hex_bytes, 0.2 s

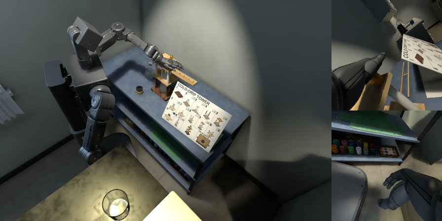R -262 1476 570, -32 91 25, 95 30 13, 34, tips 12 16 105, 20 63 105, 6 62 105, -8 34 55, -18 33 50. L 78 900 1064, 36 93 -11, -89 38 25, 25, tips 46 -87 62, 22 -120 82, 3 -128 85, -15 -122 82, -34 -103 71. Base. Camera 1952, 3 78 63, 100 -4 0

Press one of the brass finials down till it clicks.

80080080080080080094780080080080080080080080080080080080080080080080482C85C800800800B0D800800800800800800800800800800800800800800800800800800
